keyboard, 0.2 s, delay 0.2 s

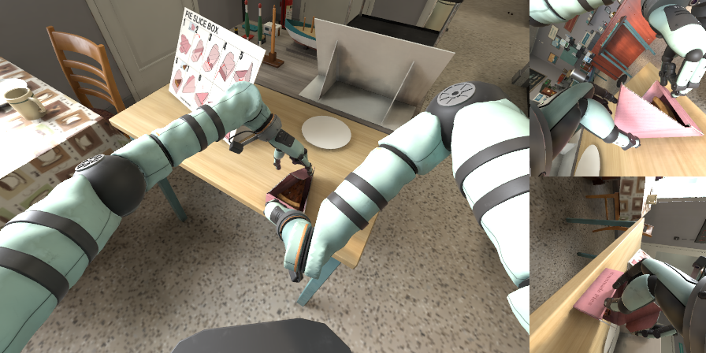R 60 503 284, 41 71 58, -83 2 56, 11, tips 12 22 104, 13 55 105, 5 37 61. L 79 453 370, 19 98 0, -91 18 37, 48, tips 12 2 104, 12 -80 105, 5 -37 62. Base. Head -6 45. Camera 556, 1 79 61, 100 -1 0

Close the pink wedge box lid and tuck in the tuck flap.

R> z5 L> f14 s4 k1 l3 x1 thumb 0 -1 0
